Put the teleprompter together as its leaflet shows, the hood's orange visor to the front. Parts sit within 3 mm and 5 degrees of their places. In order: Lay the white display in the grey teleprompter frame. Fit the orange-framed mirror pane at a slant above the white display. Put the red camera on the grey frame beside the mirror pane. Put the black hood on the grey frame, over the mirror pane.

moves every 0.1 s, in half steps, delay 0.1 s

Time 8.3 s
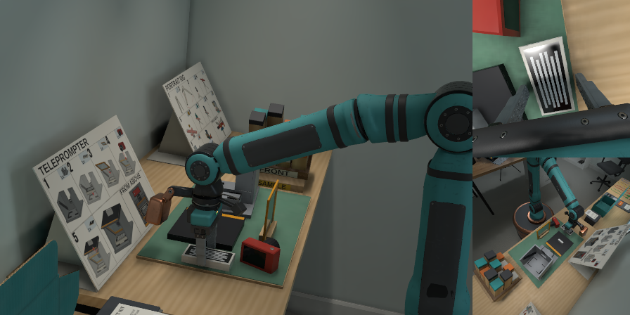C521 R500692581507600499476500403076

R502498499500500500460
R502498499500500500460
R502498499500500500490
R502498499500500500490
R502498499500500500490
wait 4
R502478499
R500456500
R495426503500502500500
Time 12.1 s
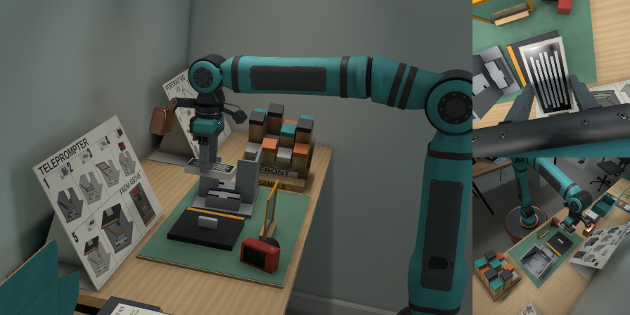C521 R497646612507600498474500403058

B484426514
B484425514
B484425514
B485425514
B485427514
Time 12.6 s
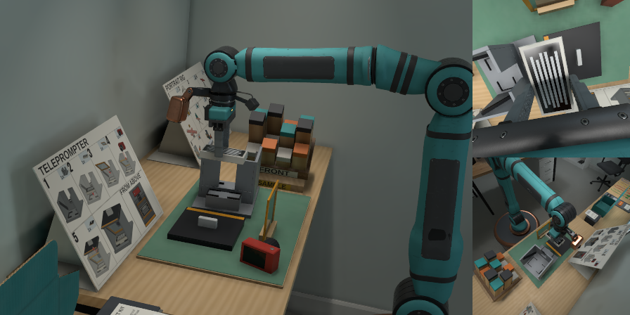C521 R504646641507600499479500402058

B485431513
B486436513
B487442511
B489449510
B490456508
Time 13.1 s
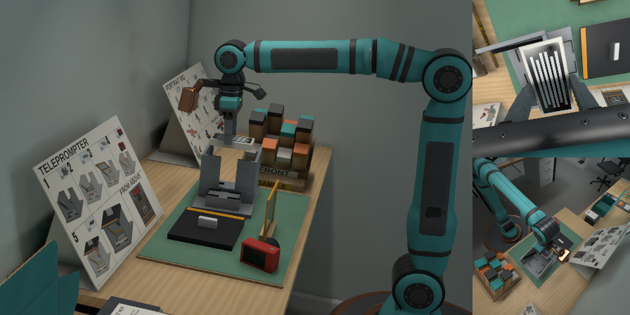C521 R510646667507600499483500401058

B492464507
B494472505
B496482504
B498491502
hold
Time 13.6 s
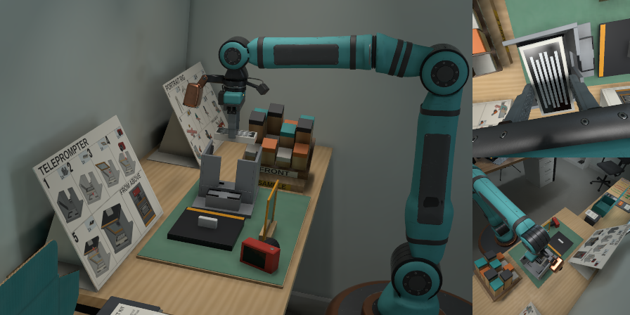C521 R512646678507600499485500401058

hold
hold
hold
R502512506
R501526513
R499540522
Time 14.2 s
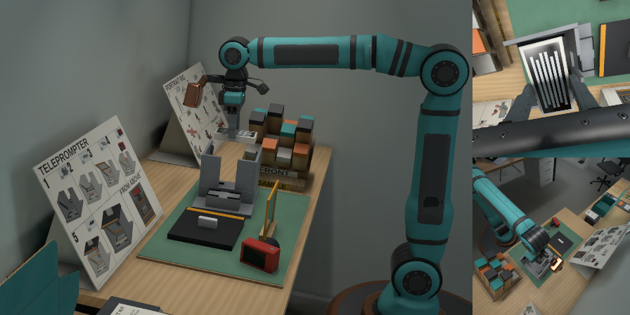C521 R512646679507600499485500401058

R499548524
R499560522
R500572514
R500584507
R502592503
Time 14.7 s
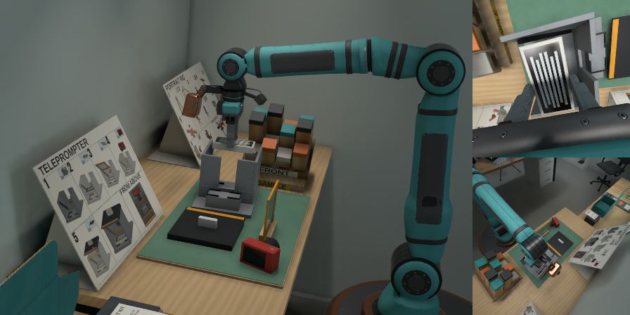C521 R511656683507600499485500401058

R503594501
R503592501
R503586498
R502576499
R502562499
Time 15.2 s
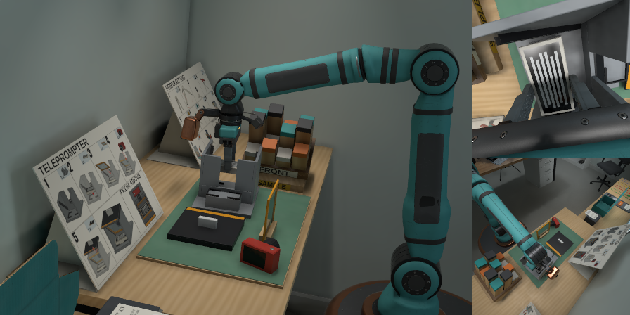C521 R511674683507600499485500401058

R502550499
R502532499
hold
hold
hold
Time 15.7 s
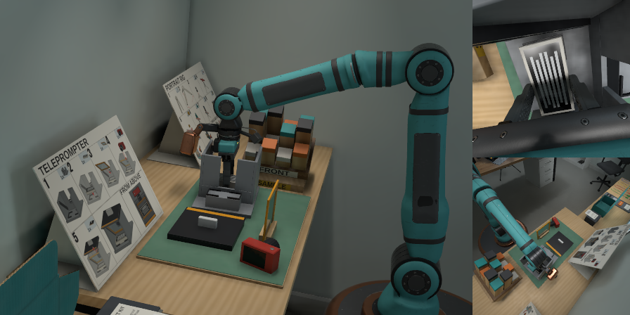C521 R511684683507600499485500401058

hold
R502502499
R502508499
R502514499
R502514499
R502514499
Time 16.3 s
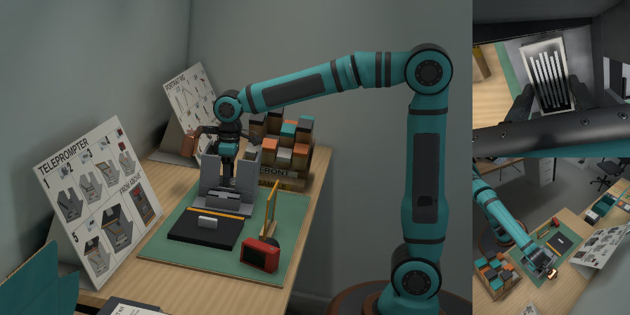C521 R511686683507600499485500401058

R502514499
hold
hold
R503500498
hold
hold
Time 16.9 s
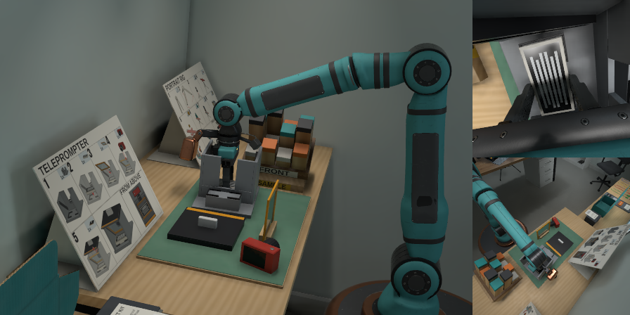C521 R511688683507600499485500401058

hold
R502500499499500503510
hold
hold
R502498499500500500500
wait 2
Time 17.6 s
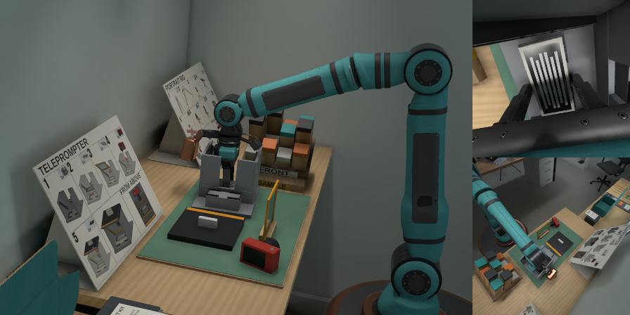C521 R511688683506600499485500401068

hold
R502472499
R502446499
R502416499
R502402499
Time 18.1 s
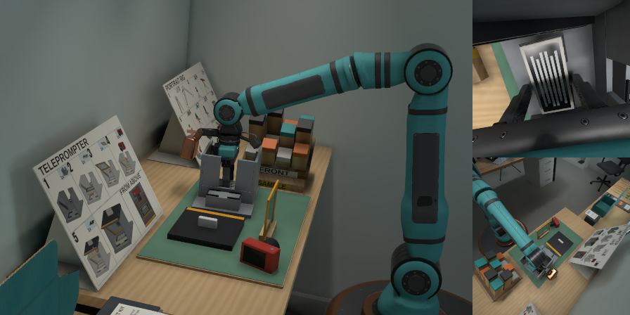C521 R511686683506600499485500401068

R502394499
R502392499
R502390499
R502390496500502500496
R505396490500510500500
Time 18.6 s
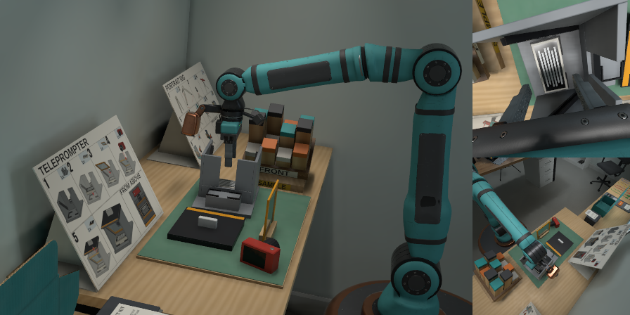C521 R511667683506600499485500401068

R510406482500520500494
R518422465500532500500
R526438448500542500496
R533454436500550500500
R536464430500552500497
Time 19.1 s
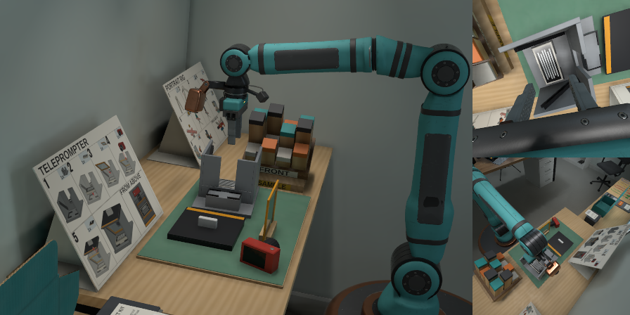C521 R513650679506600498472500404055

R536474430500552500500
R536478430500552500500
R536484433500554500500
R536486433500554500495
R536488433500554500500
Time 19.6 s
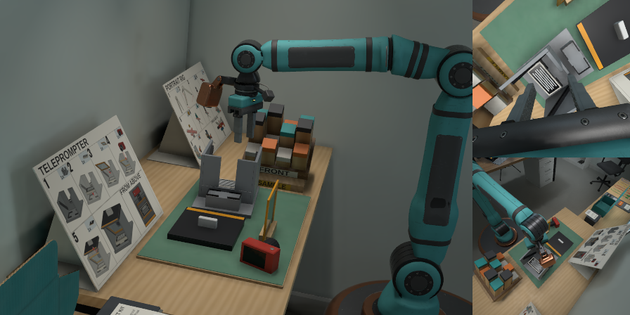C521 R519645666505600497441500419052

R534490434499552498500
R534492434497552499500
R532492435498552501496
R532494435500552500500
R535496435500554500497
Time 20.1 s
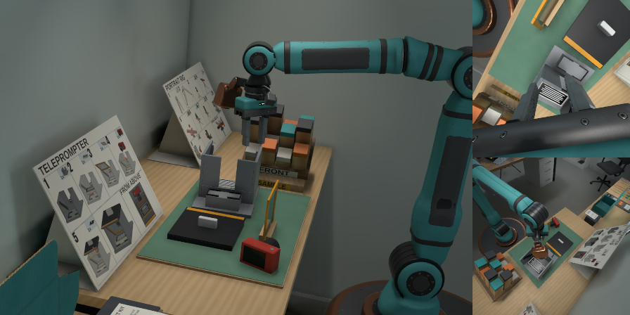C521 R525644653504600495417500444043

R534498434500554500500
R534500434500554500500
R536502433498552501500
R536506433497552499500
R536510430497552499500
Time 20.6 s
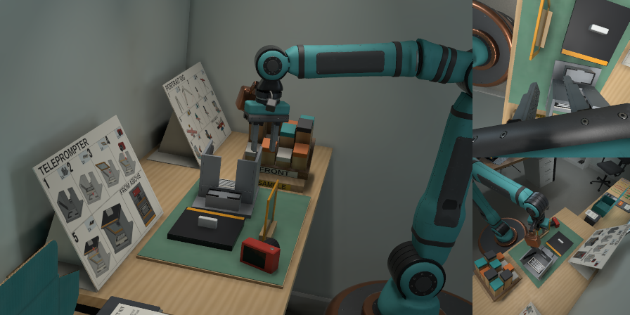C521 R532644641501600494403500476040

R535512428500552500500
R536520430500552500500
R532526435500548500500
R526532448498540501500
R518532465498530501500
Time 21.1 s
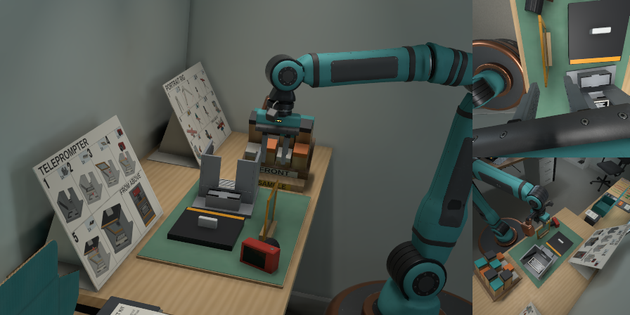C521 R538647628499600494401500510040

R510522482498520501500
R505512492499510498500
hold
R502500499
hold
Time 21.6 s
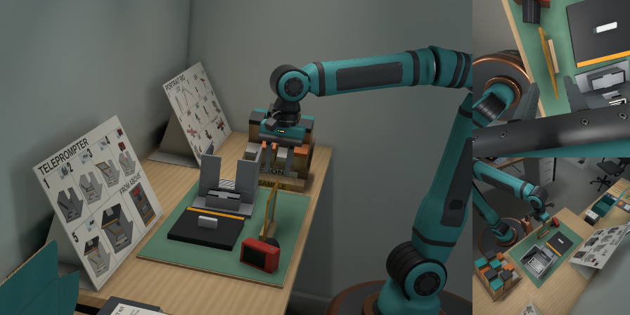C521 R540651623498600493403500524040

hold
R503524501
R503550501
R502570499
R501574497
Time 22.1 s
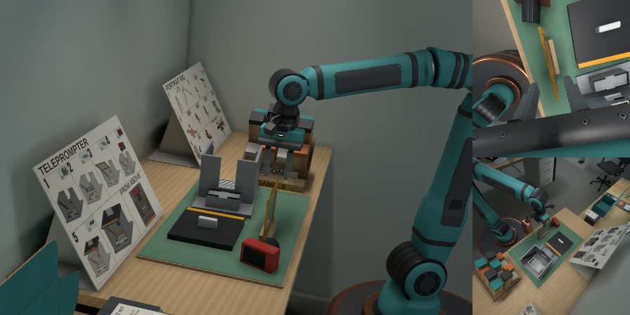C521 R540655623499600493403500524040

R501562497
R501548497
R502530499
hold
hold
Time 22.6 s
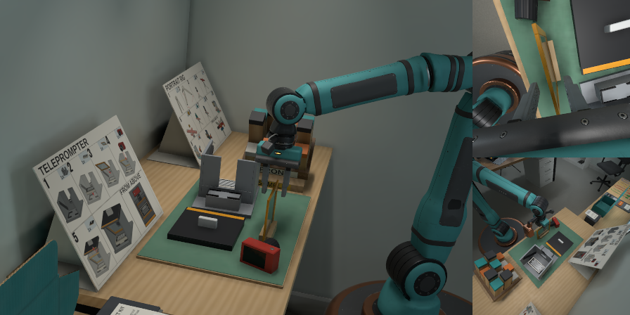C521 R540666623499600493403501524040

hold
R503498501499500503460
hold
hold
R503498501500500500500
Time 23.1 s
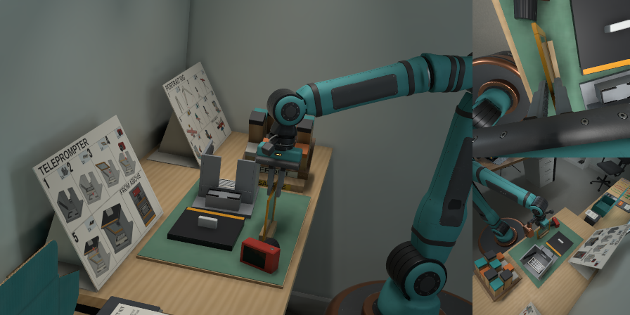C521 R540666623498600493403500524005

hold
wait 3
R500476500
R500454500
R500432500
R501420502500498500500
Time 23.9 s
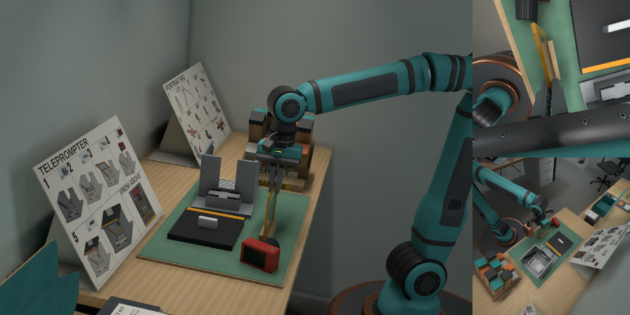C521 R540663623498600493403500524004

R500410504500490504500
R498400511501480509500
R493388526500468514500
R489382542500460519500
R483388563499454522500
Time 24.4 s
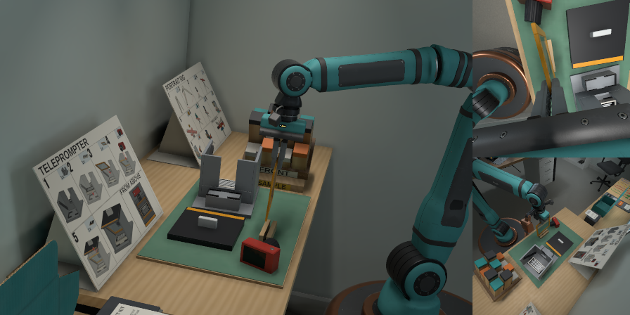C521 R539646625495600493401496514004

R478400578499452524500
R475418591499452524500
R473434600496452524500
R471448604496452524500
R472460605493452523500
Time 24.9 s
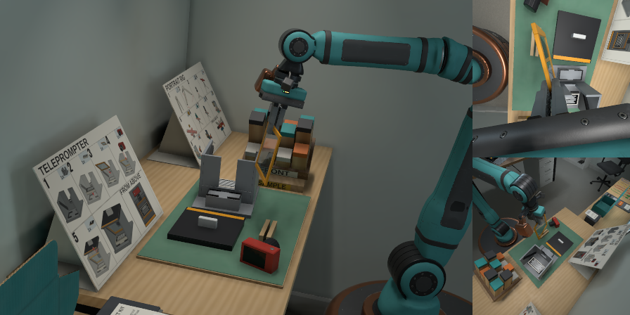C521 R534629640483598488403481483004

R472468605493452523500
R474474604491450523500
R474480604490450521500
R474486604488450519500
R474490604487452520500
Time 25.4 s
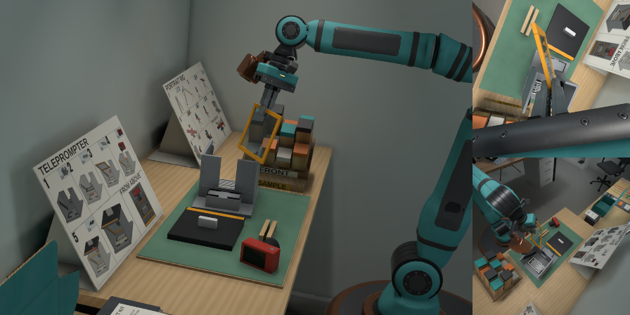C521 R529623660475594475417466455004

R474494604486452519500
R475498603485452517500
R475500603484450515500
R476504605484450515500
R476508605481450515500
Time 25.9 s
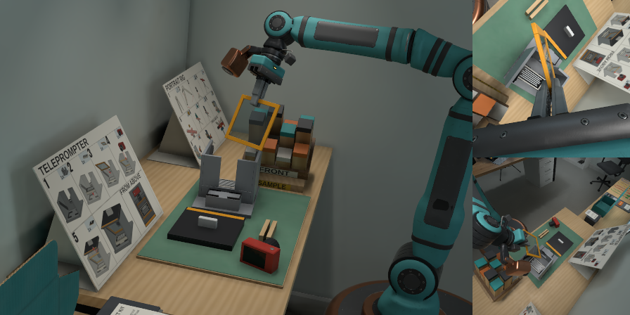C521 R524623679476588458440453436004

R477512607480452513500
R477514609479452511500
R475520610478450509500
R474524613478450507500
R473532611478452507500
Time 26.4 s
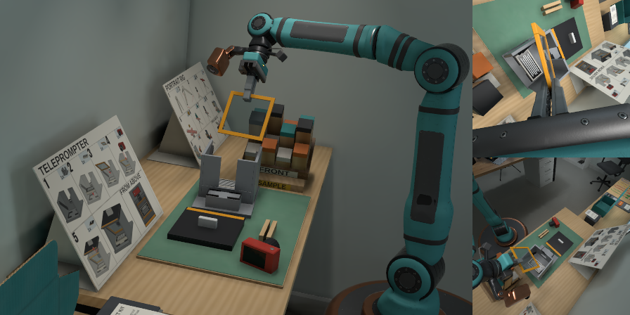C521 R519626700486579441466440427004

R473538607479454504500
R477542583482462505500
R482542554485470502500
R491530527
R496516509496490500500
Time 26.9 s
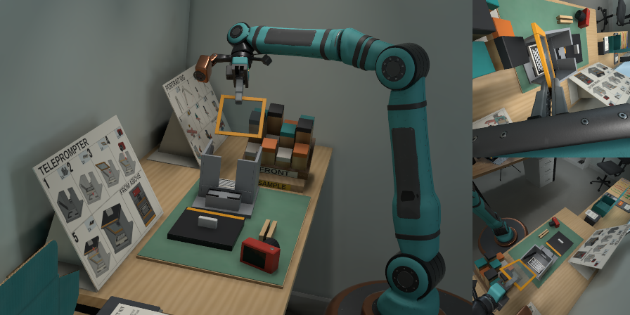C521 R514634717501571430488430429004

hold
hold
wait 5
R502496496
hold
hold
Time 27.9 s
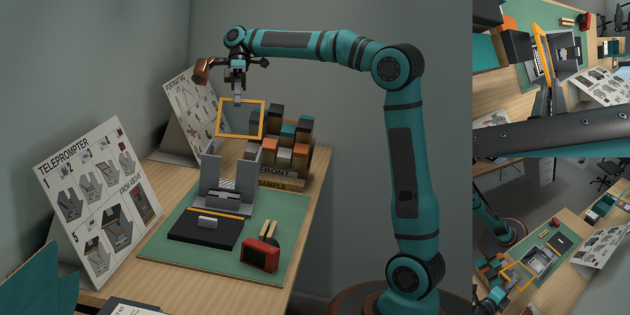C521 R513635718503570429490429430004

R503502493
R502510489
R502514485
R499514484
R498512485
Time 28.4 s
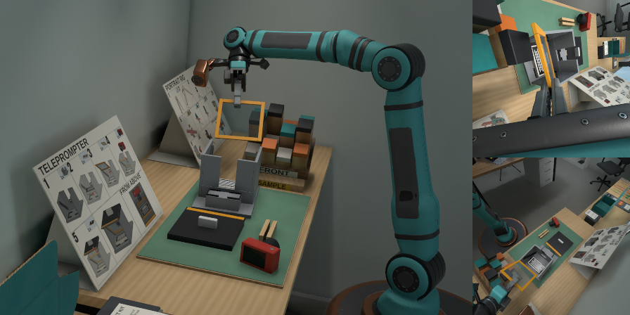C521 R513636717503570429490429430004

R497510488
R499512484501502502500
R505518478500506504500
R507524470502508506500
R508528464500508507500
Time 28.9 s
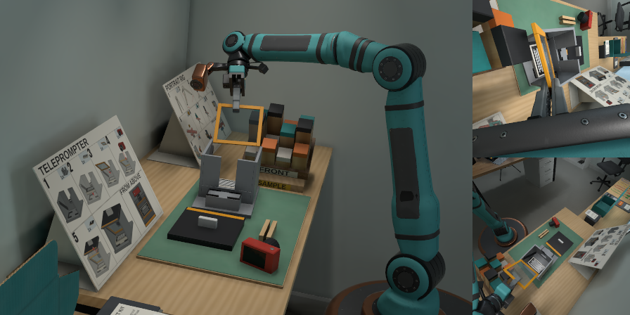C521 R513639714502570429489430430004

R506536456502506506500
R502544451500504504500
R498552444
R496556441
R494558438
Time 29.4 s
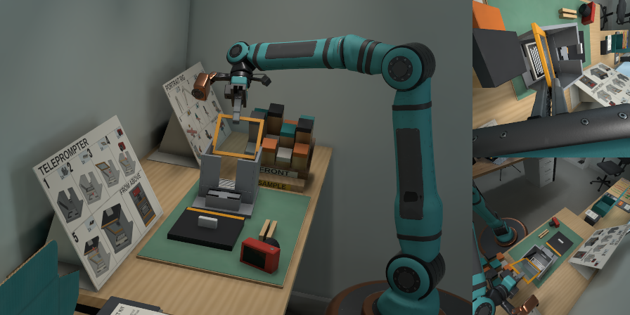C521 R513647706497571429489429430004

R494560435
R494560435
R495558439
R496548448
R498538459
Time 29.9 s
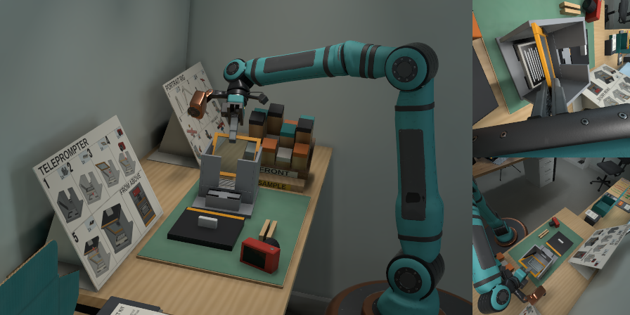C521 R511659695496571429489429430004

R499528468
R500520474
R501512483
hold
hold
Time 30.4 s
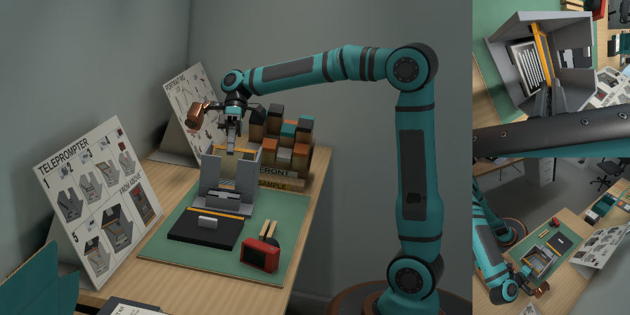C521 R510665688497571429489429430004

R503498498
hold
hold
R503498498500500500521
hold
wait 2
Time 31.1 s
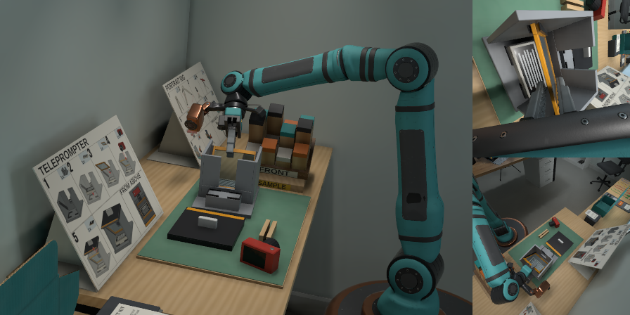C521 R511666688497571429489429430026

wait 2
R503478517
R504458536501500502504
R505432556502498503500
R506412562505496504516
R514392545509488504500
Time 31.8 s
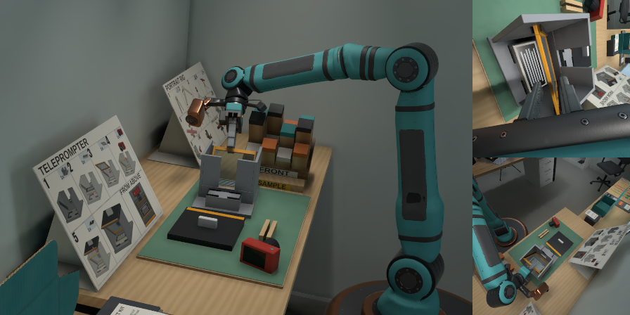C521 R511661692496571430489430430029

R521382518513482506514
R530392469518476510500
R535414424521474510510
R538446388522472512500
R538472369521472515509
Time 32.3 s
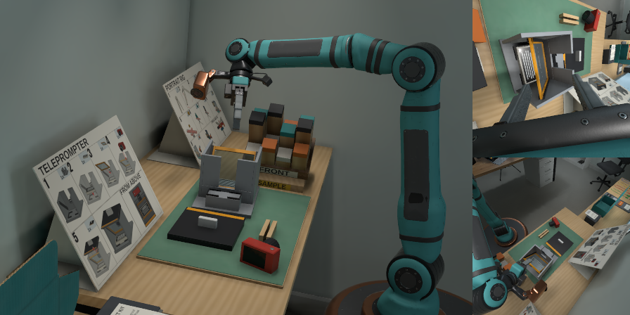C521 R514642694500577436500436423068

R538492362521470515500
R537506361521470518508
R535514360521468518500
R532522359520468520507
R532526359520468520500
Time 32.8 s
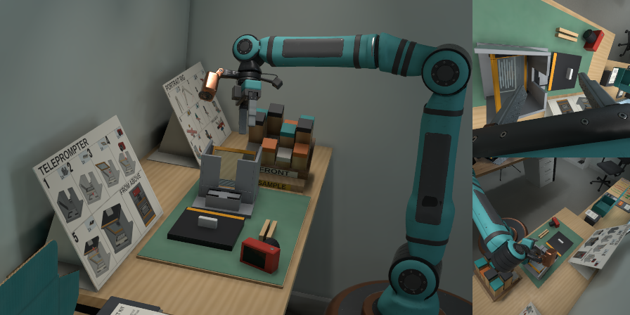C521 R521640669504585448522448417085

R530530360519468523507
R530532360518468524500
R528536361518468524507
R527540362515468524500
R524542362515468524504
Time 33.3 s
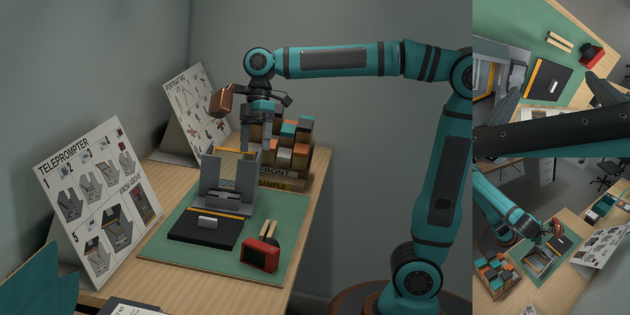C521 R526646643501592460546464419106

R524544362513468525500
R522546363512468526500
R522546363510470527500
R521550364509470525500
R521554364506472525500
